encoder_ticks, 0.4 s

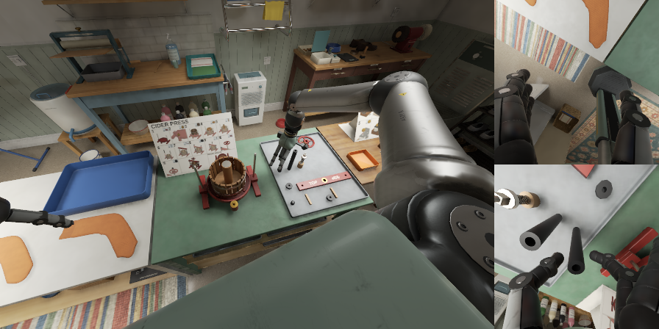R joints 95 51 -125 77 -59 10 -4, 570 -427 948, 0 0 -100, -52 85 0, 38, tips 0 -28 145, 23 102 129, 0 27 146, -23 99 132. L joints -19 135 25 128 -73 28 -108, 406 387 1218, -6 20 -98, 24 -95 -21, 126, tips 0 76 145, 23 -74 147, 0 -74 147, -23 -74 147. Torso joints 874. Base. Head -24 52. Camera 139 -16 1594, 55 -26 -79, -41 -91 1
3128,2634,627,2927,1375,2159,2003,38,0,-28,145,23,102,129,0,27,146,-23,99,132,1829,3586,2332,3508,1212,2362,820,126,0,76,145,23,-74,147,0,-74,147,-23,-74,147,874,0,0,2048,1775,2639

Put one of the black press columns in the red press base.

3102,2627,629,2912,1397,2153,2002,27,0,-22,143,23,102,130,0,19,145,-23,102,129,1830,3585,2332,3509,1212,2362,820,126,0,76,145,23,-74,147,0,-74,147,-23,-74,147,874,0,0,2048,1776,2639
